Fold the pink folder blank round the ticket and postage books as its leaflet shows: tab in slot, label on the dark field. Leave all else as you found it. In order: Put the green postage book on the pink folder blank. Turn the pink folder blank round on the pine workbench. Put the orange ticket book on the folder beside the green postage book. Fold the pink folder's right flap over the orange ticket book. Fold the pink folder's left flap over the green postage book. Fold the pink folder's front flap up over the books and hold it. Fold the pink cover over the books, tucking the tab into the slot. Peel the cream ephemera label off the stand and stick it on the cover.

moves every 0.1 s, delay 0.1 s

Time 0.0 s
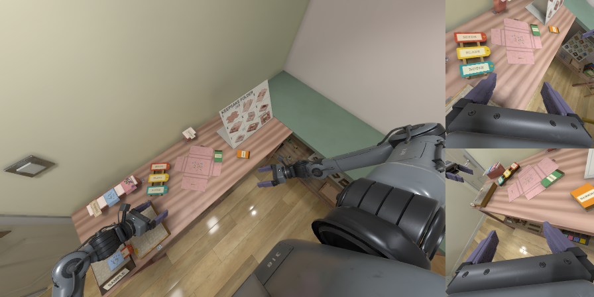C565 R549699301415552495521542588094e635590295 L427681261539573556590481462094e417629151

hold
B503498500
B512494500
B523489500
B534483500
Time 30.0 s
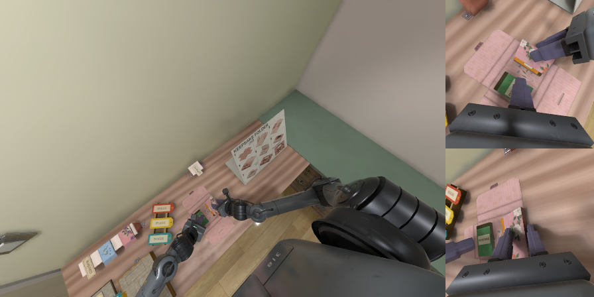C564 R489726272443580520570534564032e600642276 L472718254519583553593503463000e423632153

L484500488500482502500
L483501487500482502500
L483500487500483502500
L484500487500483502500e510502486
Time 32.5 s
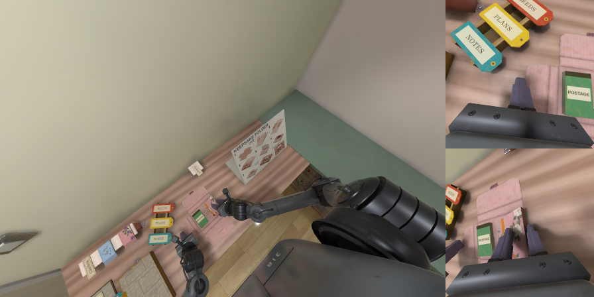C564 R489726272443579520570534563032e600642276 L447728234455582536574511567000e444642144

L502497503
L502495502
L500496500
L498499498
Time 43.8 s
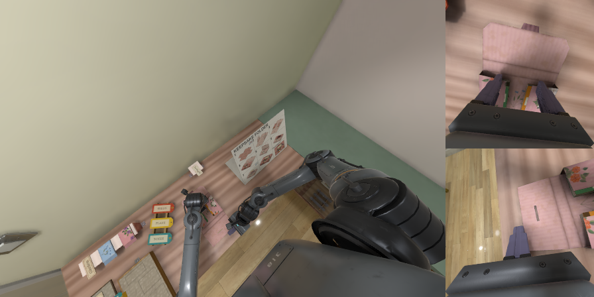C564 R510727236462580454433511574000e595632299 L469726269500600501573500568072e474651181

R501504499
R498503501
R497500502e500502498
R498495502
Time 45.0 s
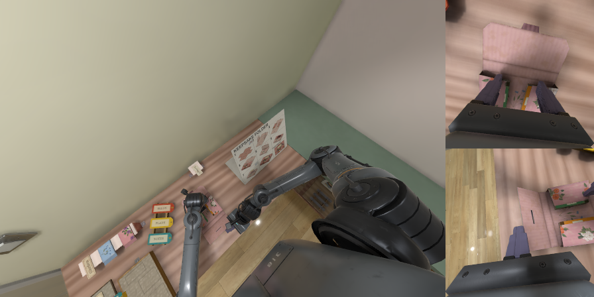C564 R506714240457581460433501574000e598628302 L469726269500600501573500568072e474651181

R481492521
R478497524
R478504524
R490519512
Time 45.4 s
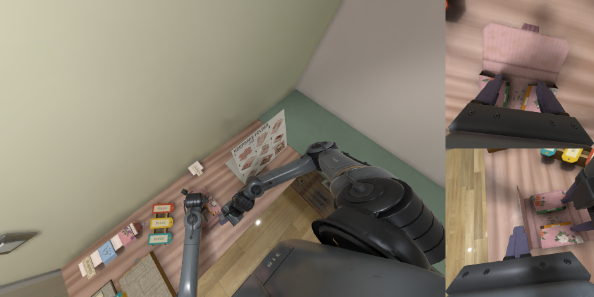C564 R498711249456581461433500574000e593627306 L469726269500600501573500568072e474651180

R504534496
R510537488
R509530490
R505519495
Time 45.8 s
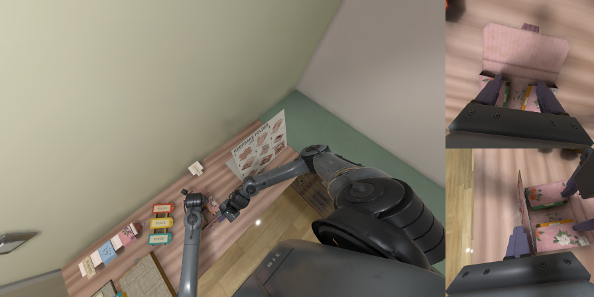C564 R496720251457581460433500574000e590631303 L469726269500600501573500568072e474651181

R501509498
R498503502
R498501503
R498498503
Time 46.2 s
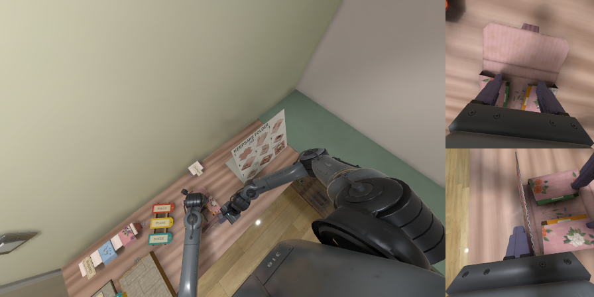C564 R498728249456581461433500574000e589633301 L469726269500600501573500568072e474651180

R498495502
R498493503
R497492504
R496493505
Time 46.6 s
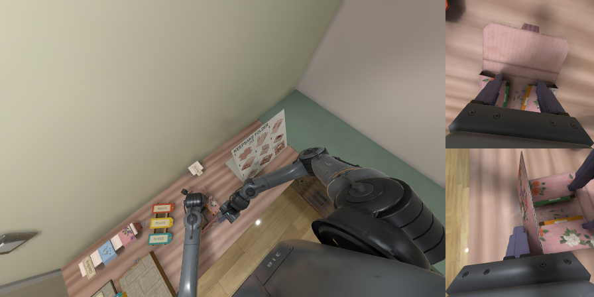C564 R497726250457581461433500574000e589632302 L469726269500600501573500568072e474651181

R495494506
R494496507 L500508496
R493498508
R494499507
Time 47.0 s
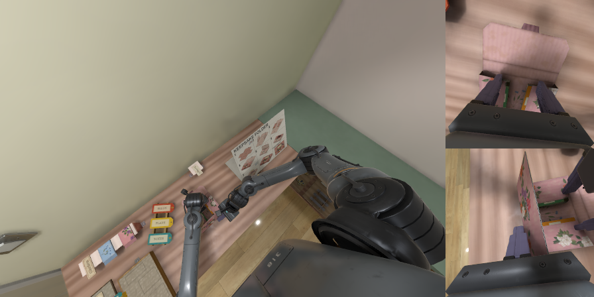C564 R496723252457581460433501574000e588631303 L469726269500600501573500568072e474651181

hold
R498501502
hold
hold
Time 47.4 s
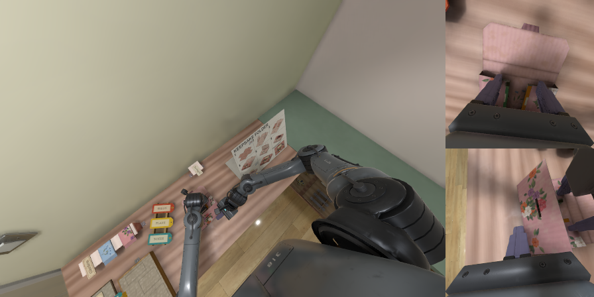C564 R494723254457581460433500574000e588631304 L469726269500600501573500568072e474651181

hold
R500497500
R499494500
R497495503
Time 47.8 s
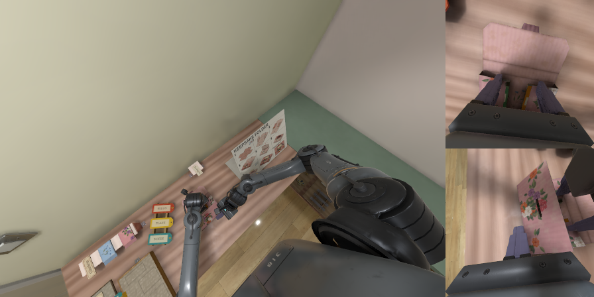C564 R494723254457581461433500574000e588631304 L469726269500600501573500568072e474651181

R495498505
R495500506
R495501506
R497503504
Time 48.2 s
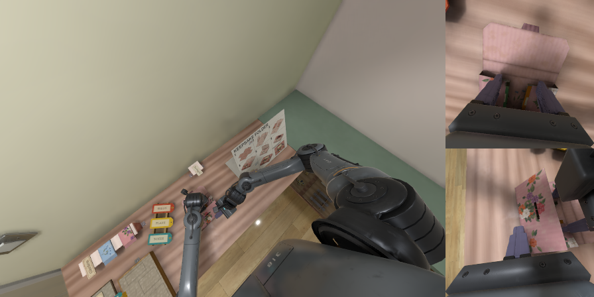C564 R492721256457581461433500574000e587631305 L469726269500600501573500568072e474651181

R498504502
R500507500
R500509499
hold
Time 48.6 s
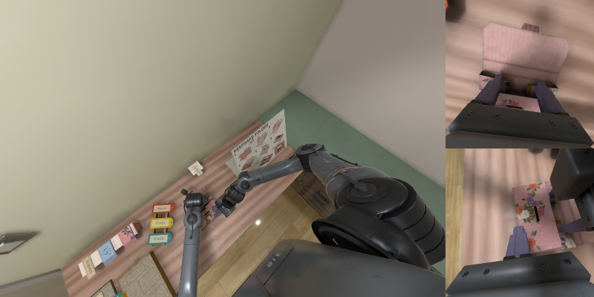C564 R491722257456581460433500574000e586631305 L469726269500600501573500568072e474651181

R501509499
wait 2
L500499496
L499490498500502500460
L498486503502508500460
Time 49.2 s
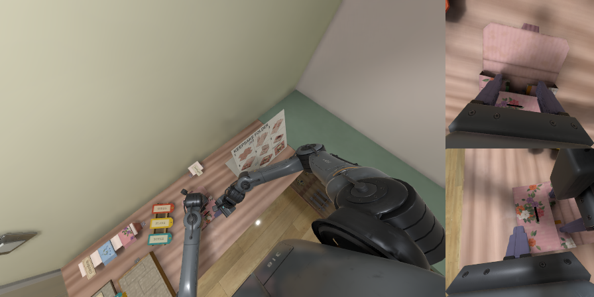C564 R491722257456580460433500574000e586631305 L469726269500600500573500568072e474651180

L496488508505514501460
L495493511507517501500
L495496512507517501500
L495498513507517501460e493499502
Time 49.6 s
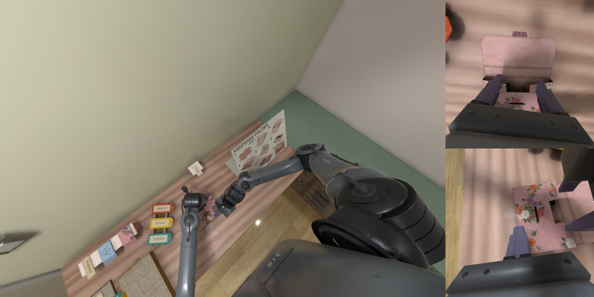C564 R491722257456580460433500574000e586631305 L468721271499600505582498557072e473651179

L495499514507517500460e489499503
L494500514507517500463e488499504
L495500513507517501500e486498504
R501509499 L496500513507517501500e481497506
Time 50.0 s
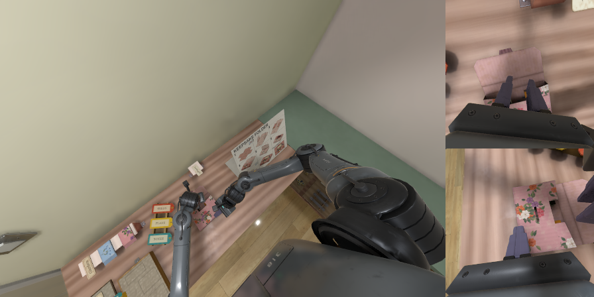C564 R491722257456580460433500574000e586631305 L466720278501599516594494533031e469651180

L495499513507517500500e478496508
L495499513507517500500
L496499513507517501500e480496508
L496500512507517501500e477494509
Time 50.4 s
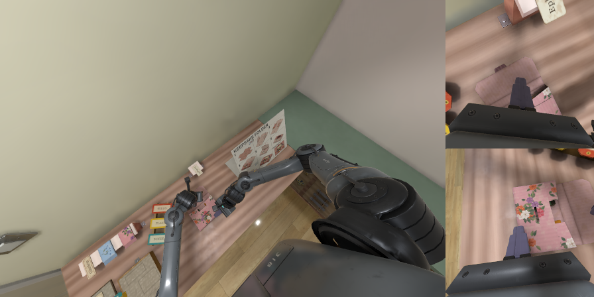C564 R491722257456580460433500574000e586631305 L463720284506596527600493503000e460650183

L495499513507517500500e474492511
L495499512506517500500e474490512
L496499513507517501500e475489513
L496500513507517501500e473487514
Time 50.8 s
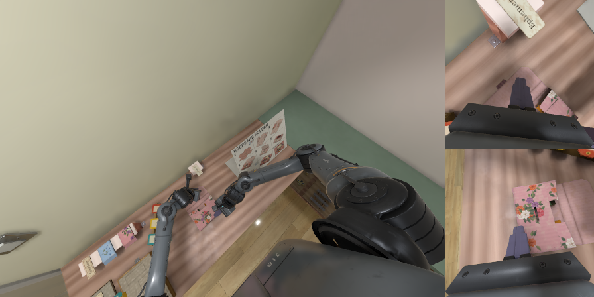C564 R491722257456580460433500574000e586631305 L462720290513593534597496476000e449646188

L496500512507517500500e473485516
L496501511507517500500e475483517
L497504510507517501500e478483518
L498508508507517501500e481484518
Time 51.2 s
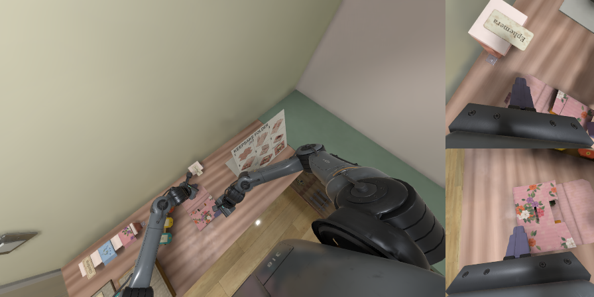C564 R491722257456580460433500574000e586631305 L460720296521589540587501452000e437640194

L499510505506517501500e485485517
L500511501506516501500e489487515
L501512500506514500500e494489513
L500513499504509500500e499494510
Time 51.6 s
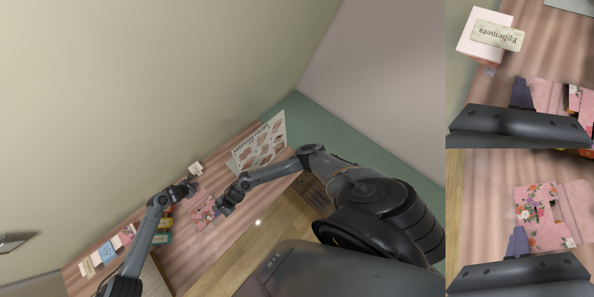C564 R491722257456580460433500574000e586631305 L460724299530586542572508431000e430633201

L500511499e502498507
L501507499e502500504
hold
hold
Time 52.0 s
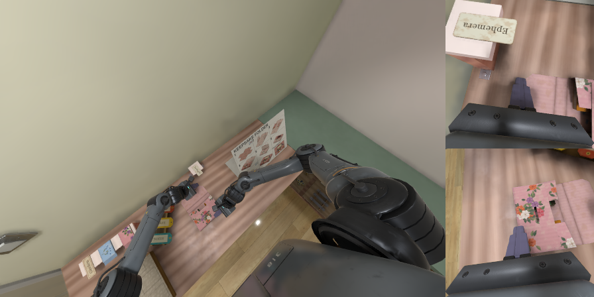C564 R491722257456580460433500574000e586631305 L460728298534584542566511426000e430631204

hold
L500501498
L500500497
L501500496e495497499
L501500496e494496500
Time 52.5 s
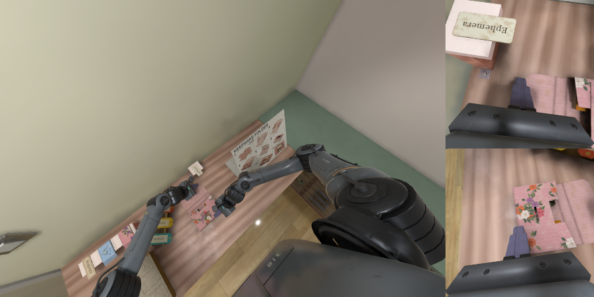C564 R491722257456580460433500574000e586631305 L460728298533584542567511426000e430631204

L501498497
L501496498
L499497500
L497500502e498495506
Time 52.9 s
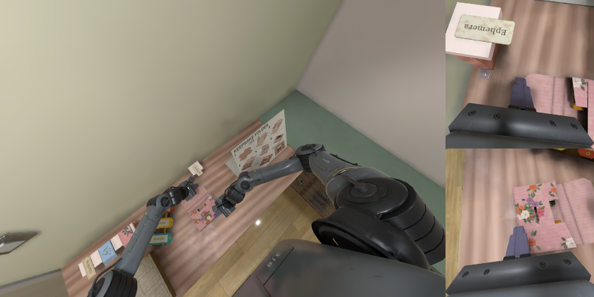C564 R491722257456580460433500574000e586631305 L460727298533584543567511426000e428630203

L497503502e499495507
L499504500e500497505
L503503496
L503499496
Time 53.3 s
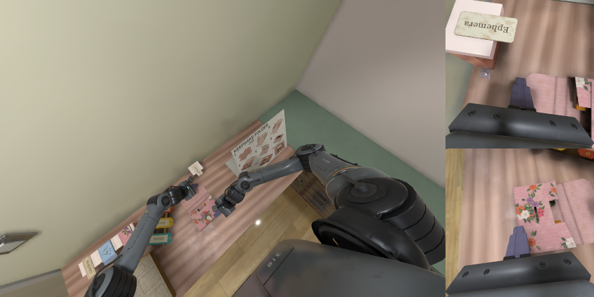C564 R491722257456580460433500574000e586631305 L460728298533584542567511426000e427629206

L502496497
L502492497499500500500
L503487496498500498500
L504483494496500497500
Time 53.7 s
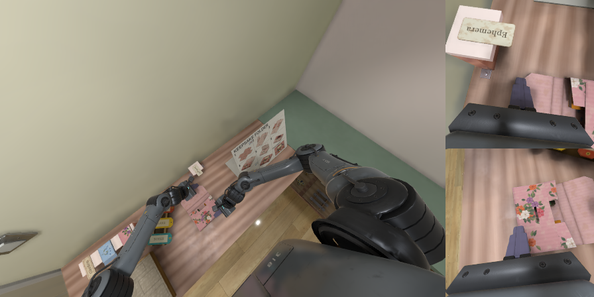C564 R491722257456580460433500574000e586631305 L460725297533584542567511426000e426628204

L507482491494500496500
L509483489494500495500
L511487486496500496500
L511490487499500498500
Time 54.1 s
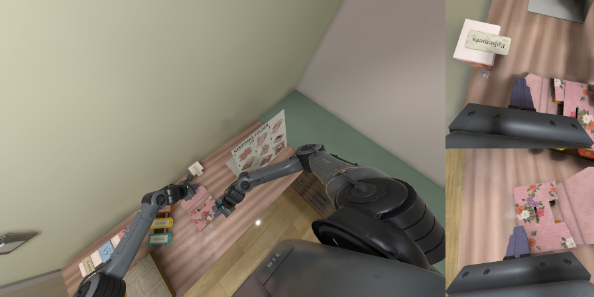C564 R491722257456580460433500574000e586631305 L463717295538585537568502426000e422626203

L502497497504500503500
L490504510509500508500
L484510515511500510500
L483514513512500510500
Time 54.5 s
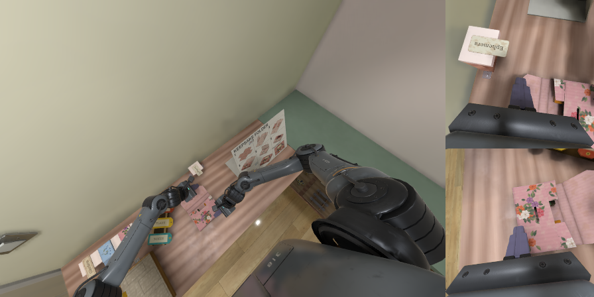C564 R491722257456580460433500574000e586631305 L463716295533584542567510427000e420626200

L484515506512500510500e498501495
L486513500510500509500e494498495
L491506499506500506500e496498497
L497502499
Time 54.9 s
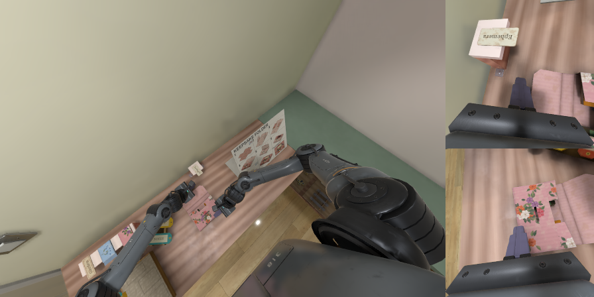C564 R491722257456580460433500574000e586631305 L455722298520580556563533430000e420626198

hold
hold
L491500487e489493493
L484500477e482489486
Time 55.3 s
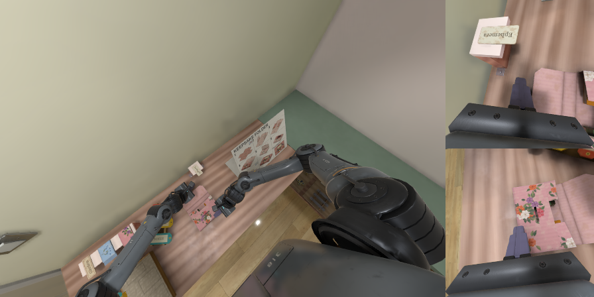C564 R491722257456580460433500574000e586631305 L455722298519580557563534430000e420626198

L488501480
L501500489501500500500
L507494493505500504500
L508487491508500507500e493497488
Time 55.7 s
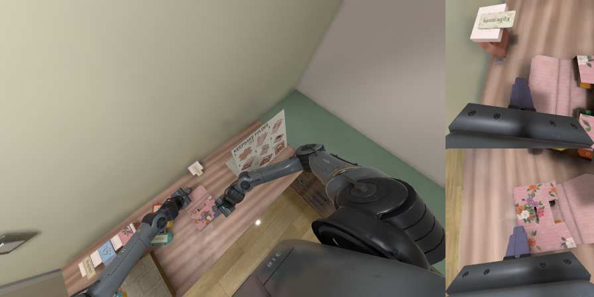C564 R491722257456580460433500574000e586631305 L451722291519579558563535431000e415623192

L510486488509500508500e491493491
L511489488508501507500e493493495
L510496489504501504500e497497499
L507503492501501501500e499498504
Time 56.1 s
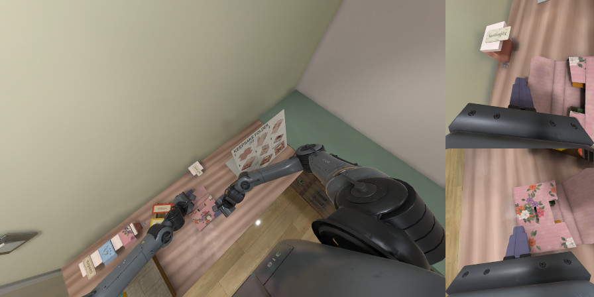C564 R491722257456580460433500574000e586631305 L454715287509572569558552437000e411621188

L501504499498500498500e497494511
L494501507496500496500e495488516
L490506511495500496500e499492516
L492513508495500496500
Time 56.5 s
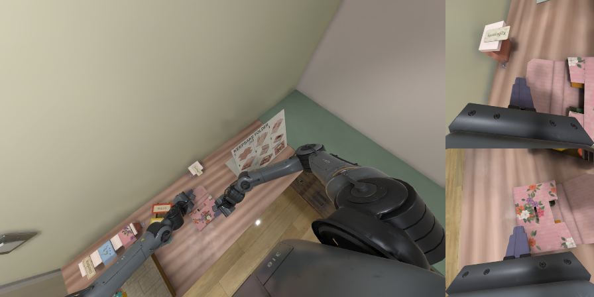C564 R491722257456580460433500574000e586631305 L454716288511574566559549436000e410618192

L499511501
L504506494498500499500
L505505492498500499500
L503504494496500497500
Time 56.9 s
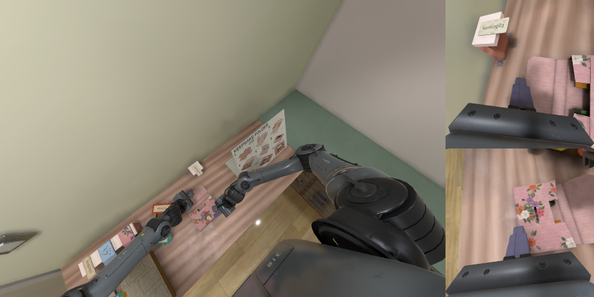C564 R491722257456580460433500574000e586631305 L454720289514576563561544434000e411618195

L496500498492500493500
L487496503488500490500
L481498504487500488500
L482504500487500488500
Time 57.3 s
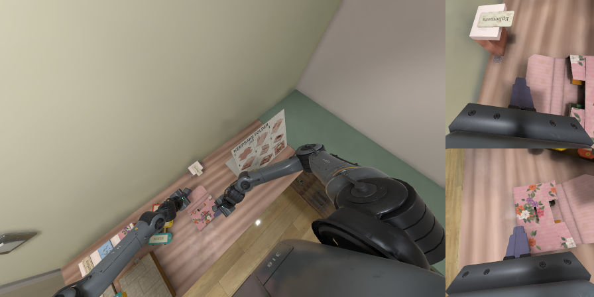C564 R491722257456580460433500574000e586631305 L450720289523582553565527429000e410616197

L489504497491500493500
hold
hold
hold
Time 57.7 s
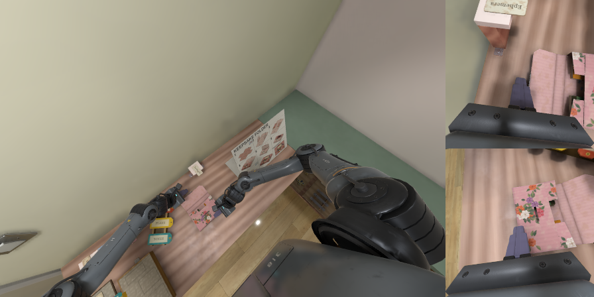C564 R491722257456580460433500574000e586631305 L447721288531584544567514427000e410614201

L510505507497500497500
L520508514493500494500
L526506517493500494500
L524504513495500495500
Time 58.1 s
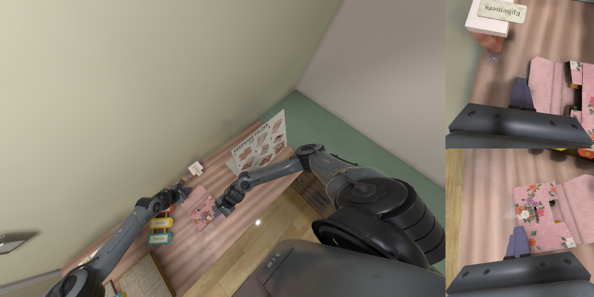C564 R491722257455580460433500574000e586631305 L452723292536585539568505426000e414615207

L519502506497500497500
L513498501
L510490496
L512483491
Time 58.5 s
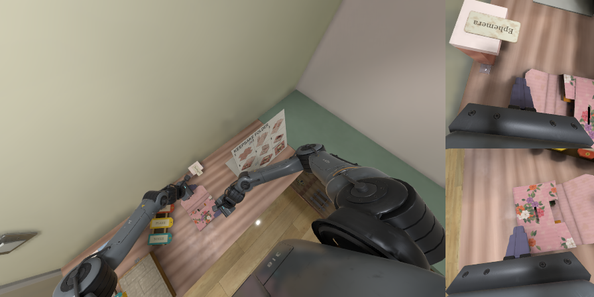C564 R491722257455580460433500574000e586631305 L459723295538585536568501427000e420617213

L514482486
L515485483
L517489481
L519493480
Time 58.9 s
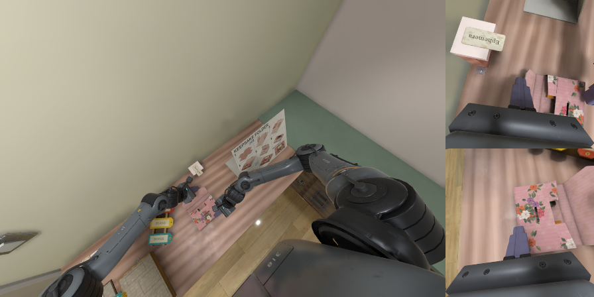C564 R491722257456580460433500574000e586631305 L464715290538585537568501427000e414614208

L520499477
L519504478
L509516489
L497527502
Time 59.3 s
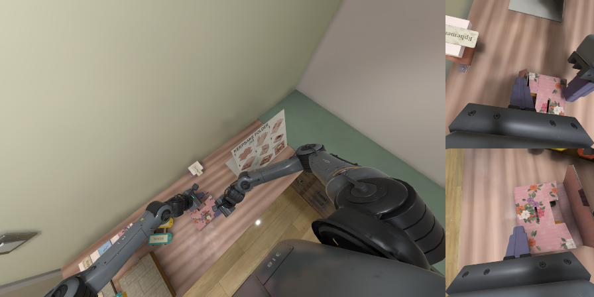C564 R491722257455580460433500574000e586631305 L472715282539585536568500426000e412615203

L493529507
L494525506
L496517503
L499509500
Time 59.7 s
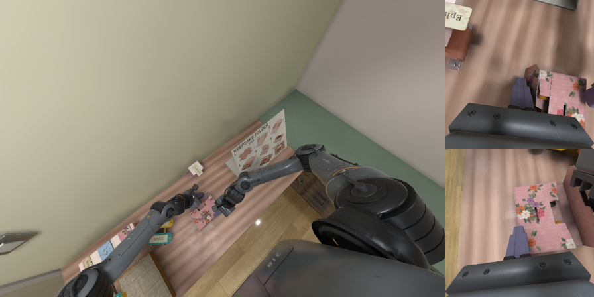C564 R491722257455580460433500574000e586631305 L469727285539585536568500426000e418620206

L502504497
L503501495
L503498496
L503495495
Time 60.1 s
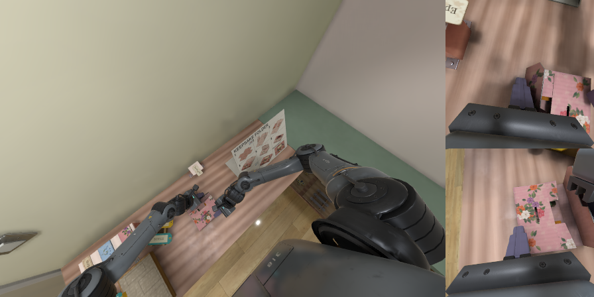C564 R491722257455580460433500574000e586631305 L470728285539585536568501426000e419621206

L504493494
L506492494
L507493493
L508494492
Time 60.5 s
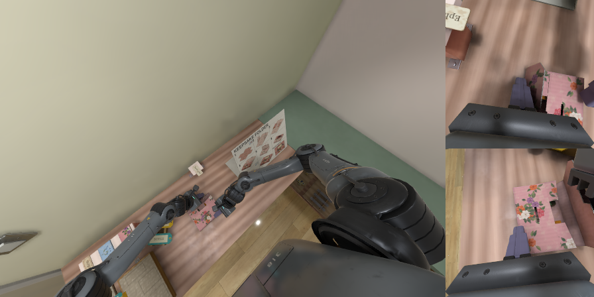C564 R491722257456580460433500574000e586631305 L470724283538585537568501427000e417620204

L509497491
L509499490
L508501492
hold
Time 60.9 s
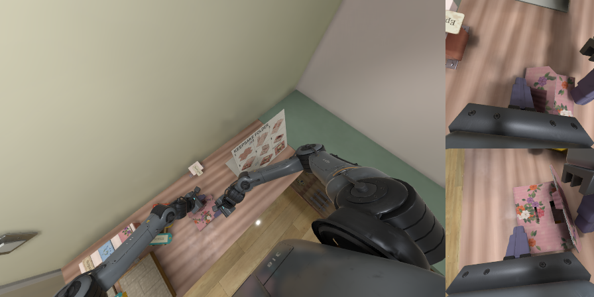C564 R491722257456580460433500574000e586631305 L472722281538585537568501427000e415619203

hold
hold
L500496498
L499491495
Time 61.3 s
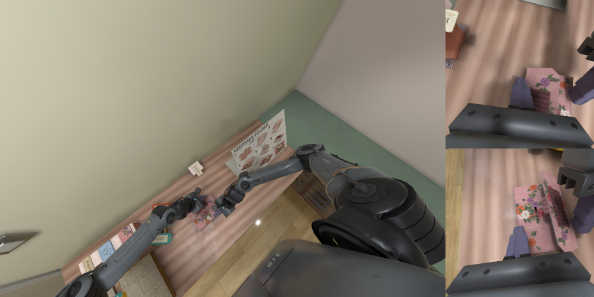C564 R491722257456580460433500574000e586631305 L473723280539585536568500426000e415619202

L497488489
L498487483
L499489480
L500492480
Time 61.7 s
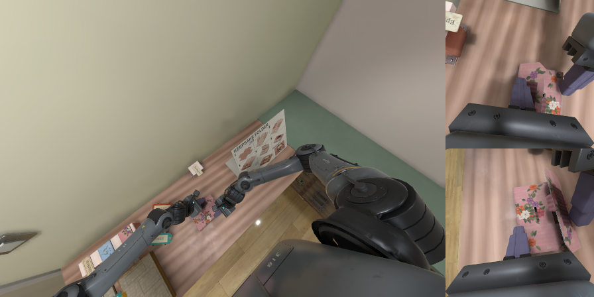C564 R491722257455580460433500574000e586631305 L473717275539585536568500426000e411617198

L500499483
L500505487
L500509492
L500508496
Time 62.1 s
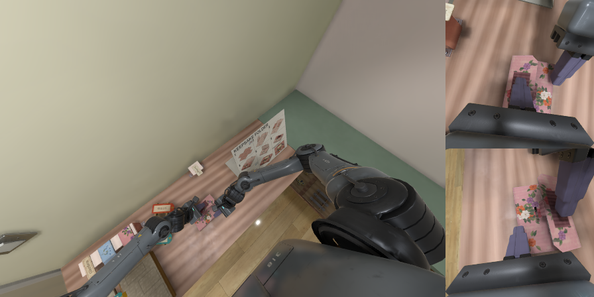C564 R491722257455580460433500574000e586631305 L473718269539585536568500426000e409616193

L500505498
hold
hold
hold
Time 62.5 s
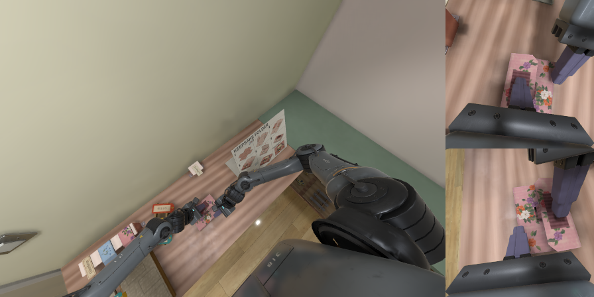C564 R491722257455580460433500574000e586631305 L473719268539585536568500426000e409617192

L500502499
L500503499
L500503499
L500502499
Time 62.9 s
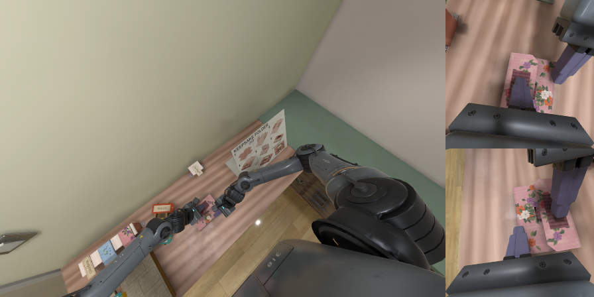C564 R491722257455580460433500574000e586631305 L473720268539585536568500426000e409617193

L501502499
L501502499
L501502498
L501502498
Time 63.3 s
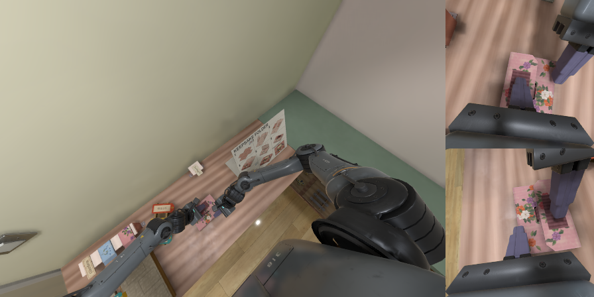C564 R491722257455580460433500574000e586631305 L473721268539585536568500426000e410618193

L502501497
L503501496
L503502496
L502502497
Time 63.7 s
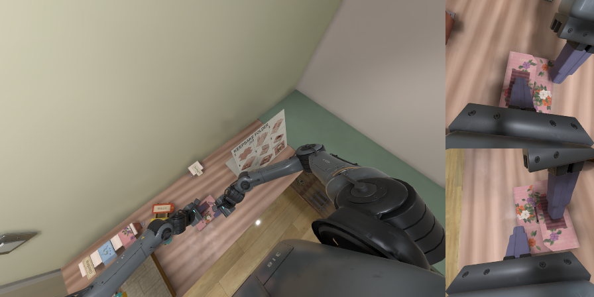C564 R491722257455580460433500574000e586631305 L474721267539585536568500426000e410618192

L501502498
L502503498
L501505499
L501506499
